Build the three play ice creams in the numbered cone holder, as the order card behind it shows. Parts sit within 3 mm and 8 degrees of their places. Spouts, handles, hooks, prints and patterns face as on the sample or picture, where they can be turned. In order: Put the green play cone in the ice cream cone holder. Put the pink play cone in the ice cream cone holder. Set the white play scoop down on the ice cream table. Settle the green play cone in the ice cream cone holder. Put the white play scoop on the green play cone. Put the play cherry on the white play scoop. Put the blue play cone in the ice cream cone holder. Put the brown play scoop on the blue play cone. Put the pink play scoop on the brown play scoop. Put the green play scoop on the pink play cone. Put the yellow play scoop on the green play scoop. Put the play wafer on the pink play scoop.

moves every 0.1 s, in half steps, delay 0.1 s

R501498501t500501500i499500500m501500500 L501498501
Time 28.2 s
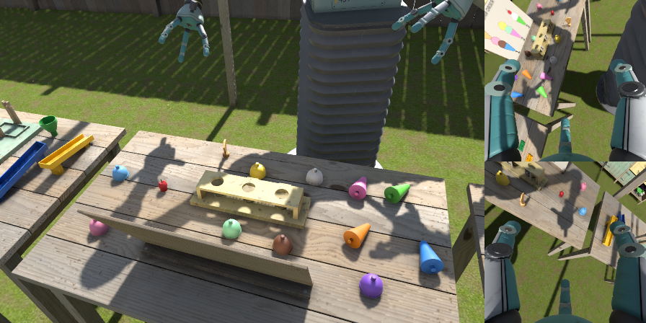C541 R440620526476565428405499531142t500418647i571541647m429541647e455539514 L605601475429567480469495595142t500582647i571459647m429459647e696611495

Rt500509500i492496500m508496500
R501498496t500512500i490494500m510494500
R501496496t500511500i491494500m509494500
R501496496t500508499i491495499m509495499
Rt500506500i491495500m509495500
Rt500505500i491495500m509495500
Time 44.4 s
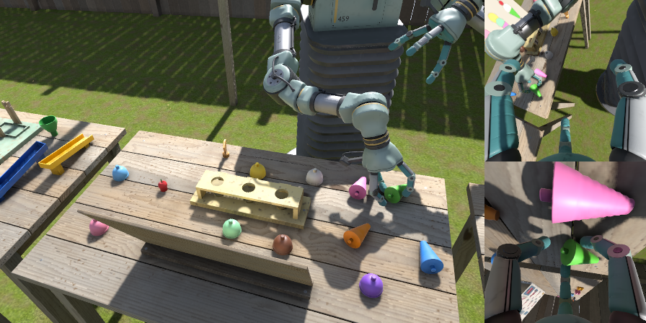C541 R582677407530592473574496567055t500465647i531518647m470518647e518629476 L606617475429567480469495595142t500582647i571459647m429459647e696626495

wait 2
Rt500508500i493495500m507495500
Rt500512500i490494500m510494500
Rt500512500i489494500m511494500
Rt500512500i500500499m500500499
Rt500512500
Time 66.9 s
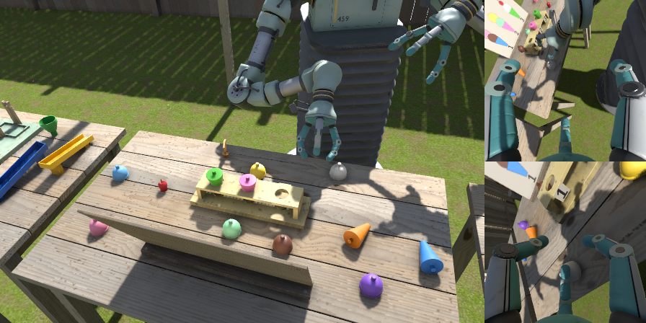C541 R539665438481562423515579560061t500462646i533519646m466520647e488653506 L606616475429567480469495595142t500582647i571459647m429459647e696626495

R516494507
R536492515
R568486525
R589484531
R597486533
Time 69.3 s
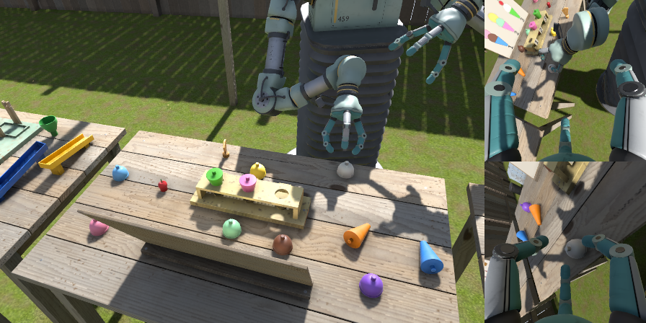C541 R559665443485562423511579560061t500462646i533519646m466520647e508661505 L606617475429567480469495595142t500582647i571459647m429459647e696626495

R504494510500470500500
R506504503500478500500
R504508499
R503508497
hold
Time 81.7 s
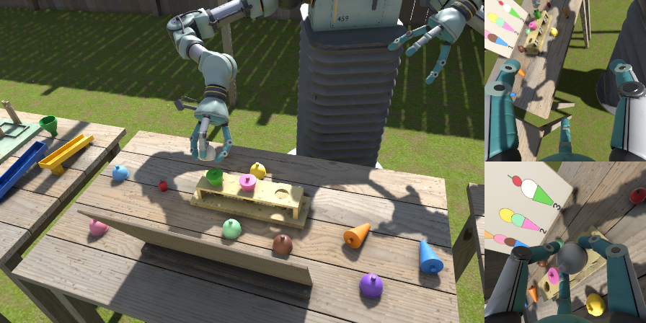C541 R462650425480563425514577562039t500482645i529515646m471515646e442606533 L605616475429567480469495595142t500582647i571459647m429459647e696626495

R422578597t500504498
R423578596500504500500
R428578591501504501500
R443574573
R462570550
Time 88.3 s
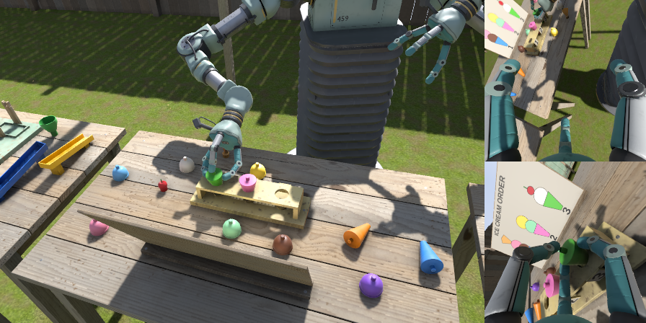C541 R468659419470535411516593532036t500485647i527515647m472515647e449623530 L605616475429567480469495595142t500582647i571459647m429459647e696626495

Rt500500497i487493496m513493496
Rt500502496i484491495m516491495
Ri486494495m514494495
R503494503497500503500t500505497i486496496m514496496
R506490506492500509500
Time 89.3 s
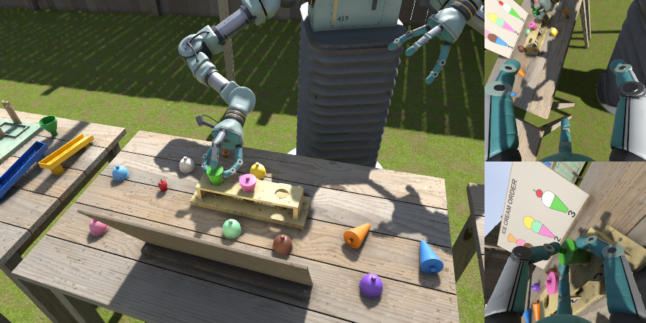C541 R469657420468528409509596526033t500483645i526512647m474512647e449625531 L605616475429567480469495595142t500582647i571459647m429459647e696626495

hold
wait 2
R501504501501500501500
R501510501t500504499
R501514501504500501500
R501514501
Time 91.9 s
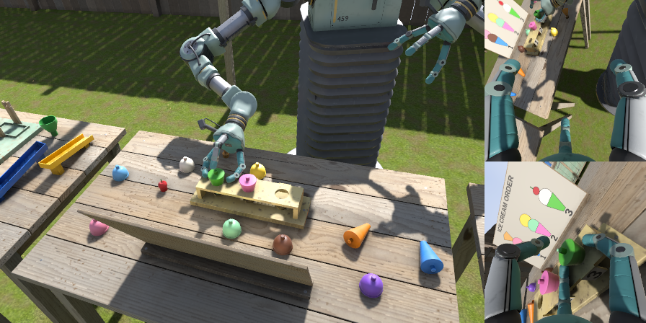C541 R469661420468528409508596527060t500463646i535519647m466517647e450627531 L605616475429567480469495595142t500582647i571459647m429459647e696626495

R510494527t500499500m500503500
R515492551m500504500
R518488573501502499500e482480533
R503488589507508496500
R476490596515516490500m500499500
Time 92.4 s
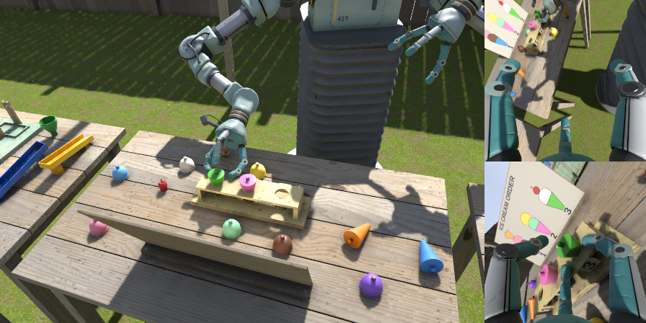C541 R471661426468528410508596527061t500462647i533519647m467521647e449626534 L605616475429567480469495595142t500582647i571459647m429459647e696626495

R450496597525522486500
R435498590529526481500
R426500584532528481500
R422500580531530483500
R422504577530530484500
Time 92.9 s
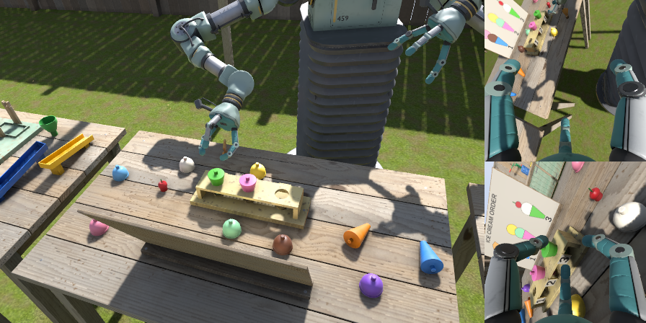C541 R462660444460544420521590539061t500462647i533519647m467520647e442613543 L605616475429567480469495595142t500582647i571459647m429459647e696626495

R423508573528528486500
R436512557520522488500
R451516533513514493500
R470516513
R484512502
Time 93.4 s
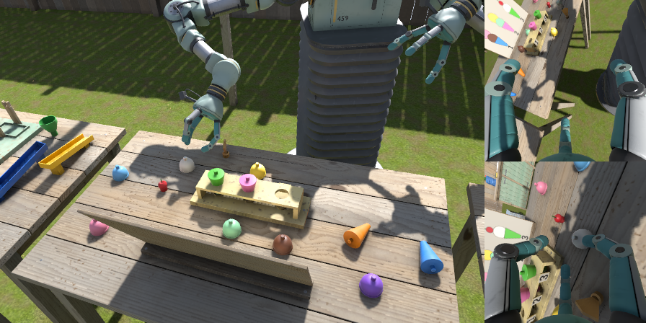C541 R448663457452560436536580548061t500462647i533519647m467520647e439601548 L605616475429567480469495595142t500582647i571459647m429459647e696626495

hold
hold
R501498501
hold
hold
R497510494
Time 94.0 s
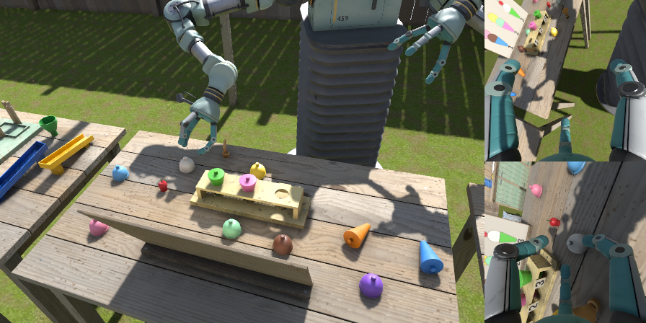C541 R446665457452561437537579548061t500462647i533519647m467520647e439601548 L605616475429567480469495595142t500582647i571459647m429459647e696626495

R490524487
R484540479
R481548476
R483544478
R486538480
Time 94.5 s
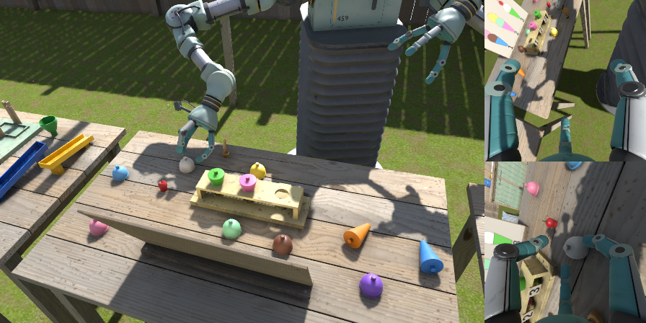C541 R443671454452561437537579548061t500462647i533519647m467520647e440605547 L605616475429567480469495595142t500582647i571459647m429459647e696626495

R487528485500500500500
R491522489
R494512492
hold
hold
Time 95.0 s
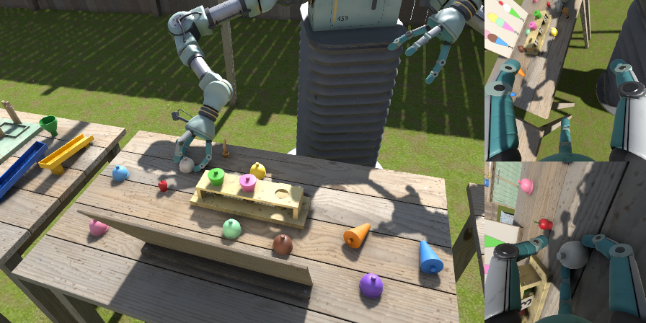C541 R441677451452561437537579549061t500462647i533519647m467519647e441610545 L605616475429567480469495595142t500582647i571459647m429459647e696626495

hold
Rt500504500i496498500m504498500
Rt500512500i489494500m511494500
Rt500512500
Rt500512500i500501500m500500499
Rt500512500m499502499
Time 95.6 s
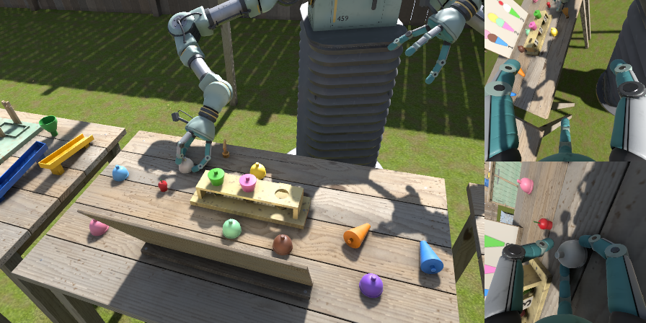C541 R441677451452561437537579549047t500472647i530515648m470515648e441611545 L605616475429567480469495595142t500582647i571459647m429459647e696626495

Rt500512500i500503499
Rt500507500i496499499m503500500
Rt500499498i492496498m508496498
Rt500500497i487493496m512493496
Rt500503496i486492495m513492495
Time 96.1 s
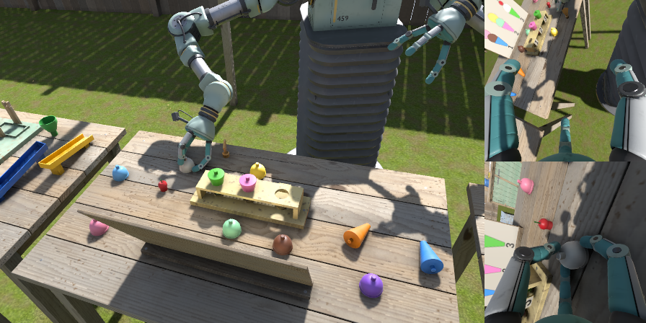C541 R441677451452561437537579549041t500481645i530516647m470516646e441610545 L605616475429567480469495595142t500582647i571459647m429459647e696626495

R501494501i487495496m512495496
R501476501m512497497
R503454500
R513424490t500504499
R525404477m512496497
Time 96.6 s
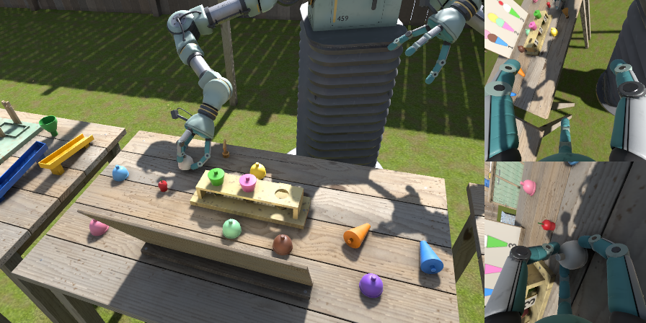C541 R441674450452561437537579549040t500482644i529515646m471515646e441609545 L605616475429567480469495595142t500582647i571459647m429459647e696626495

R543400453
R561410431
R577426416
R582434407
R584440406
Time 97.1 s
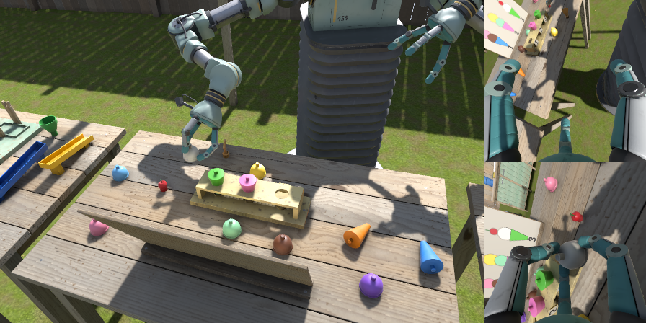C541 R451657439452561437538579549040t500482645i529515646m471515646e442611538 L605616475429567480469495595142t500582647i571459647m429459647e696626495

R584442406
R581448411m512495497
R573456420
R553478443t500503499
R532500467
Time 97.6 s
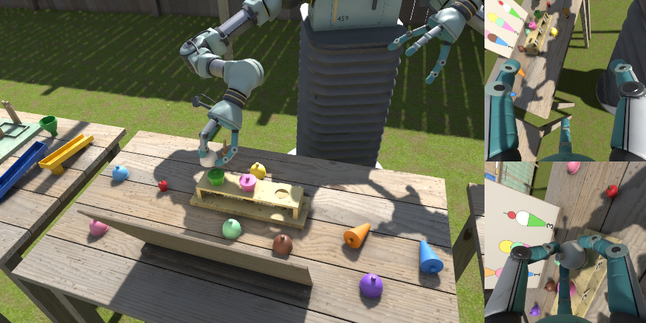C541 R466648422452561437538579549040t500482645i529515646m471515646e453621518 L605616475429567480469495595142t500582647i571459647m429459647e696626495

R515510487
R506510497
hold
hold
Ri488495496
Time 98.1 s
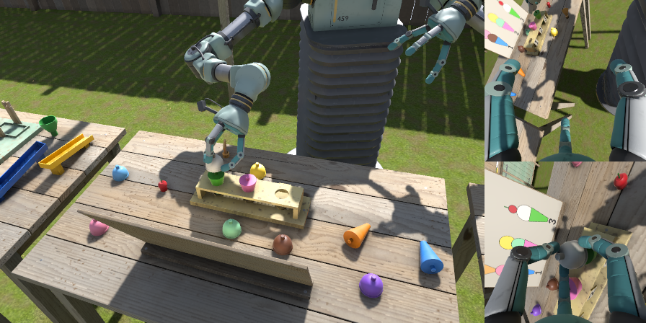C541 R469649419452561437537579549040t500482645i529515646m471514646e457623513 L605616475429567480469495595142t500582647i571459647m429459647e696626495

hold
hold
R499500501504500499500
R499504499507500496500
R499510499508500494500
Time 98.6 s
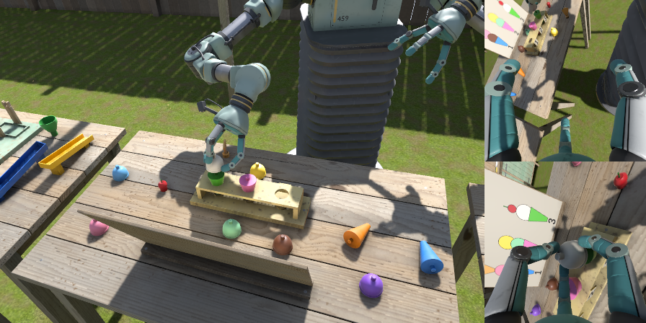C541 R469650418452562438537579549040t500482645i530514646m471514646e457623513 L605616475429567480469495595142t500582647i571459647m429459647e696626495

R499514499507500496500m511495496
R500516500
R501518501
R501520501
R500518503i488496497m511496497
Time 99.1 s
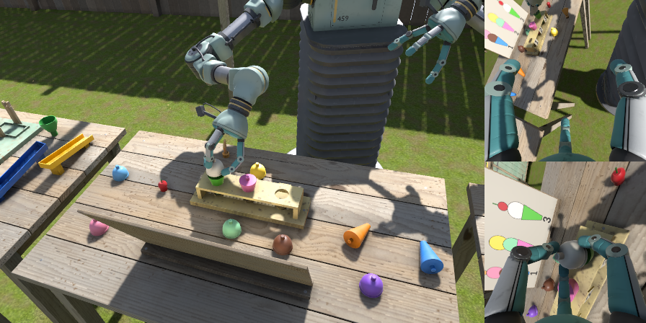C541 R468654418454565440539576552040t500481645i529514646m471514646e458624512 L605616475429567480469495595142t500582647i571459647m429459647e696626495

R500512503
R500506503
hold
hold
hold
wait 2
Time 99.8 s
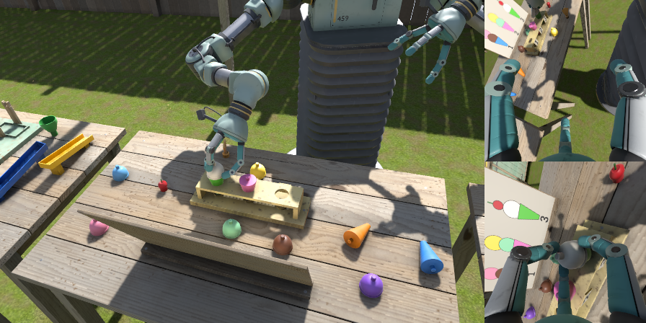C541 R468656418453565440539576552041t500481646i530514646m470514646e458625512 L605616475429567480469495595142t500582647i571459647m429459647e696626495

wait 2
Rt500502499i494498498m506498498
Rt500501500i499500500m501500500
Rt500498500i501501500m499501500
Rt500497500i502502500m498501500
Rt500496500i503502500m497502500
Rt500488500i507505500m493505500
Rt500484501i507506500m493506500
Rt500486501i503504500m497505500
Ri499501500m501502500
Ri497499500m503500500
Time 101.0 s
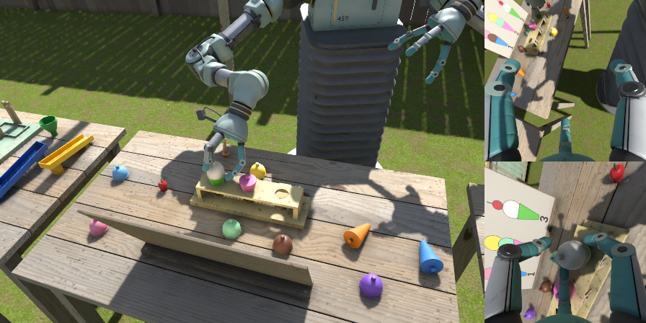C541 R468656418454565440539576552064t500464646i537520647m463520646e458625512 L605616475429567480469495595142t500582647i571459647m429459647e696626495

R506490508i497499500
R514478520t500499500m502499500
R519458538
R515440554501500499500
R485432561
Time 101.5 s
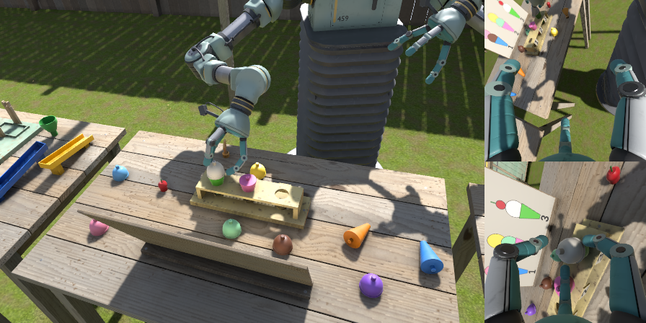C541 R470651422454565440539576552062t500461647i534519647m466519646e456623514 L605616475429567480469495595142t500582647i571459647m429459647e696626495

R438436557504500496500
R396460549506500494500
R370490544507500493500
R368526541507500493500
R376558535507500493500
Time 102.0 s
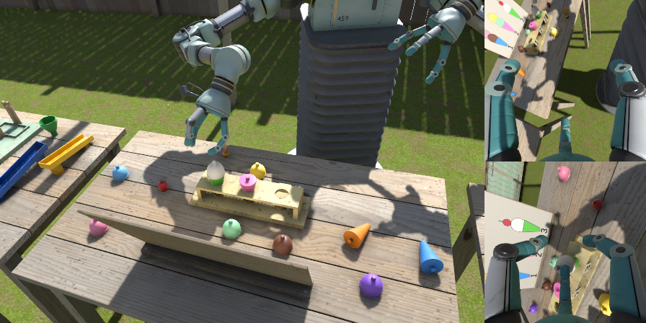C541 R455645431456569442542573555062t500461647i534519647m466519646e448614524 L605616475429567480469495595142t500582647i571459647m429459647e696626495

R389580531507500496500
R399588527507500496500
R417582519
R441568509
R465546502
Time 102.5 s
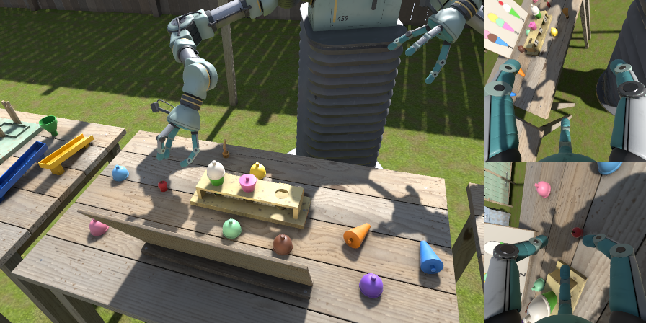C541 R435660436458573446544569558062t500461647i534519647m466519646e443609536 L605616475429567480469495595142t500582647i571459647m429459647e696626495

R484528499
hold
hold
hold
R501496501
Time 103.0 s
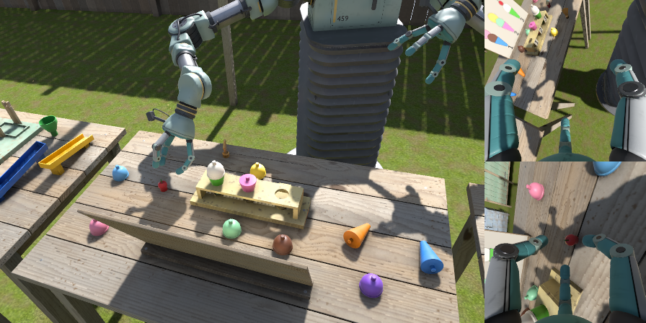C541 R431666436458573446544568558062t500461647i534519647m466519646e443611536 L605616475429567480469495595142t500582647i571459647m429459647e696626495

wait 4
R504494501
hold
hold
hold
R501496501
hold
hold
R497510497t500508500i493496500m507496500
R493524490t500512500i490494500m510495500
R487540485t500508500i493496500m507496500
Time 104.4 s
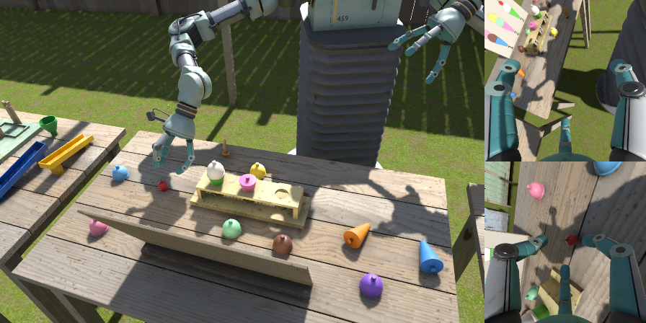C541 R431666435458573446544568558060t500462647i533519647m467519646e443611536 L605616475429567480469495595142t500582647i571459647m429459647e696626495

R487546482t500504499i495497499m505497499
R487546482t500502500i497499500m502499500
R488542483500500500500t500503499i497499499m502499499
R489534486t500506499i494497498m506497498
R490528487t500501500i499499500m501500500
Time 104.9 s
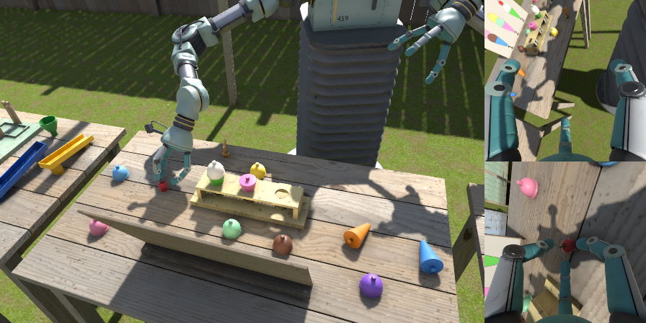C541 R428675432458573446544568558039t500473646i524514646m475514646e446618532 L605616475429567480469495595142t500582647i571459647m429459647e696626495

Rt500503499i496497499m504498499
R497508497t500499501i501500501m498501501
Rt500498501i502501501m499500501
hold
hold
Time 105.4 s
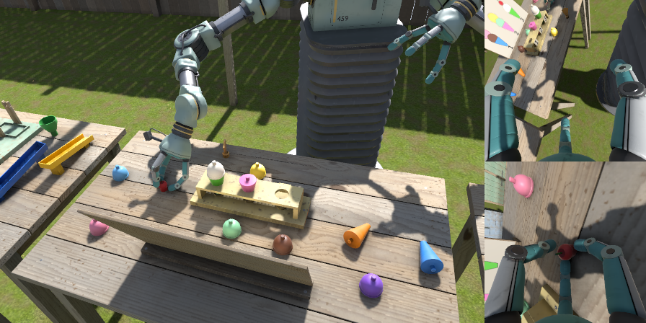C541 R427679430458573446544568558036t500474646i522513646m477513646e447619531 L605616475429567480469495595142t500582647i571459647m429459647e696626495

Rt500504500i497498500m502499500
Rt500512500i490495500m509495500
Rt500512500m510495500
Rt500512500i490494500m510495500
Rt500501500i499499500m502499500
Rt500504497i495497497m504497497
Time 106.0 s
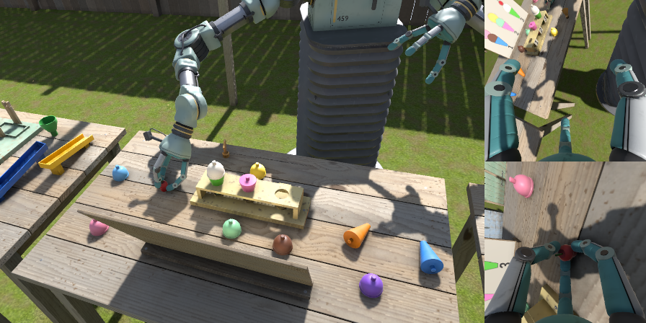C541 R427678430458573446544568558021t500483648i517510648m483510648e447619531 L605616475429567480469495595142t500582647i571459647m429459647e696626495

Rt500507495i490494494m508495495
Rt500510495i488493493m511494494
R501492501i489494494
R503474503m510494495
R507450501i490494495
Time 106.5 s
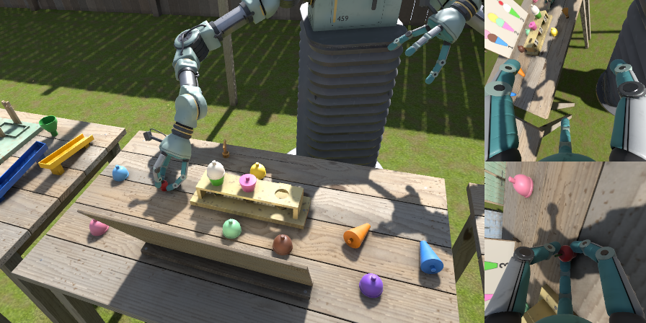C541 R427679430458573446544568558020t500483646i515509646m483510646e447619531 L605616475429567480469495595142t500582647i571459647m429459647e696626495

R524420495500496500500t500508496
R548400491500492500500
R571388485500488500500
R587388482500484500500
R600392478500484500500
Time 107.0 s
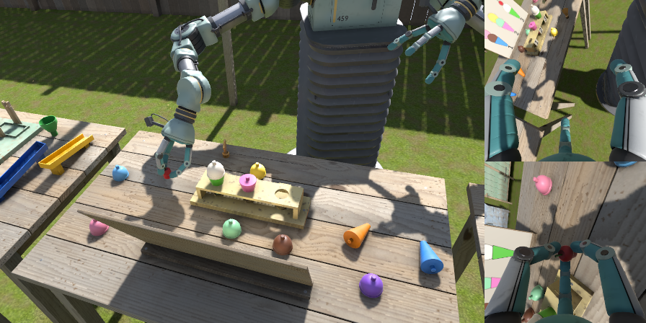C541 R434663428461573444542568560020t500483646i515509646m483509646e445614531 L605616475429567480469495595142t500582647i571459647m429459647e696626495

R604398476500482500500
R613406473500482500500
R617416472500482500500
R618428473500484500500
R611442475500488500500
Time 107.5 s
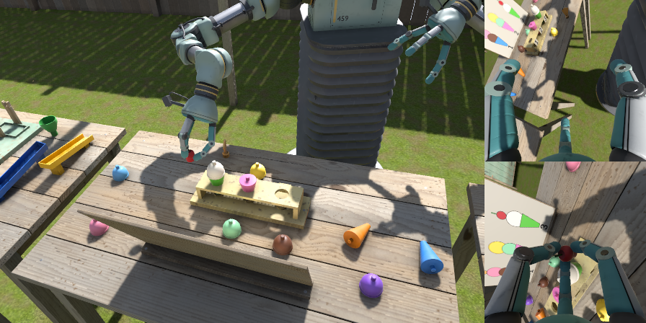C541 R455645423467573440535568564020t500483646i515509646m483509646e447612524 L605616475429567480469495595142t500582647i571459647m429459647e696626495

R585468482500492500500
R555494489
R528510497
R511510500500498500500
hold
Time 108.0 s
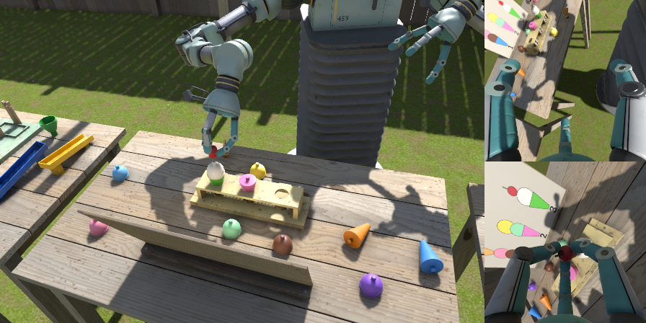C541 R469641420470573439532568566020t500483646i515509646m483509646e452613515 L605616475429567480469495595142t500582647i571459647m429459647e696626495

R501500501
hold
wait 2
R500502500501500504500
R499506499503500508500
R500512497
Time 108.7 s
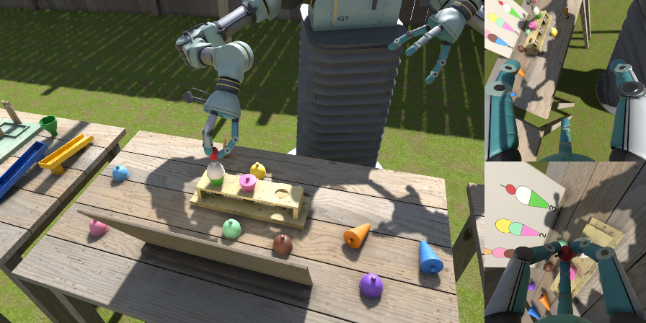C541 R469642420470573439531568566020t500483646i515509646m483509646e452614515 L605616475429567480469495595142t500582647i571459647m429459647e696626495

R500514497502500507500
R503518500
R501518501
hold
R500506503
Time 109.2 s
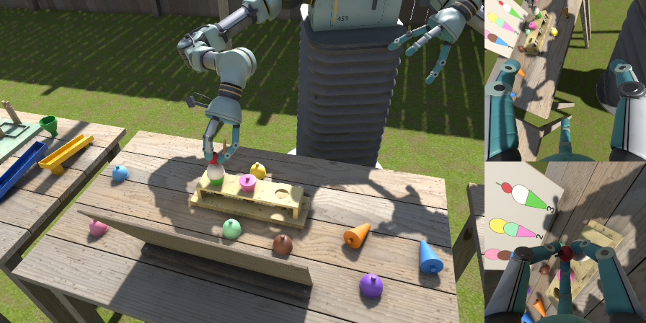C541 R469646419467573440528568567020t500483646i515509646m483509646e453615514 L605616475429567480469495595142t500582647i571459647m429459647e696626495

hold
hold
hold
R501502501
R501508501
hold
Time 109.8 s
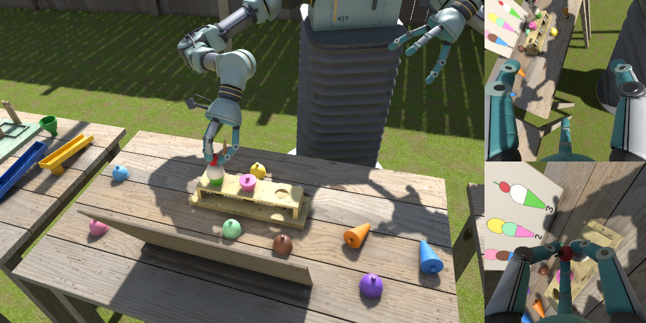C541 R469647419467573440528569567020t500483646i515509646m483509646e453616515 L605616475429567480469495595142t500582647i571459647m429459647e696626495

hold
hold
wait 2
R500500503
hold
hold
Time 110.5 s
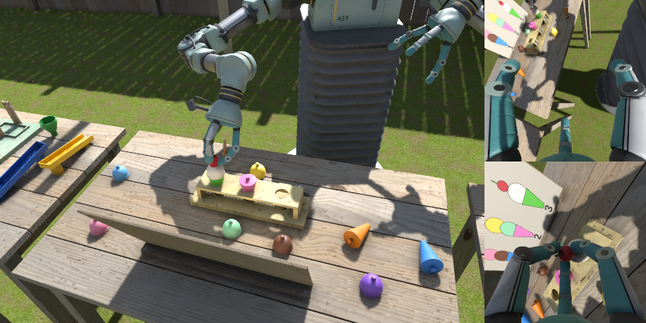C541 R469648419467573440528569567020t500483646i515509646m483509646e453616515 L605616475429567480469495595142t500582647i571459647m429459647e696626495

R500500503
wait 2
Rt500504499i495497498m505497498
Rt500501500i500500501m501500500
Rt500499500i501501500m499501500
Rt500498500i502502500m498502500
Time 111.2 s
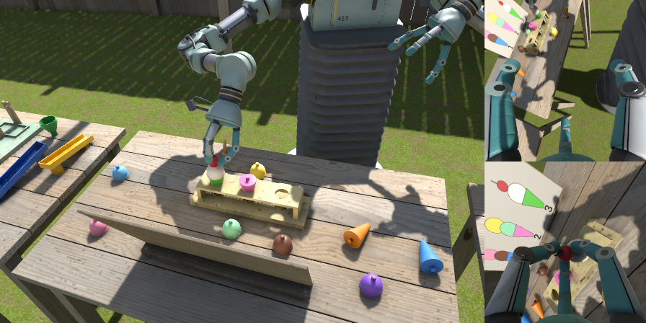C541 R469648419467573439528569567021t500482647i516509647m483509646e453616515 L605616475429567480469495595142t500582647i571459647m429459647e696626495

Rt500497499i503502499m497502500
Rt500491500i507504500m493505500
Rm494504500
Rt500494500m496503500
Rm499501500
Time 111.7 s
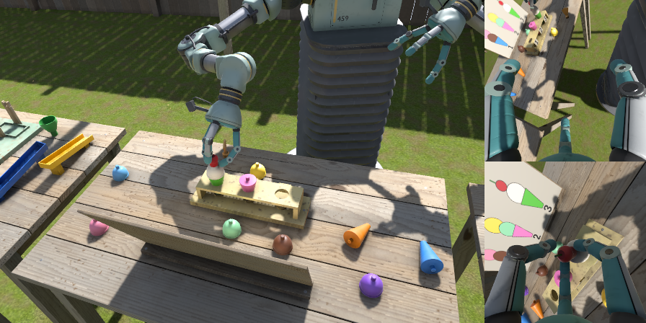C541 R468648419467573440528568567036t500474647i522513647m477513646e453616515 L605616475429567480469495595142t500582647i571459647m429459647e696626495

hold
R504490507
R510478518
R517458528
R525438538497500500500
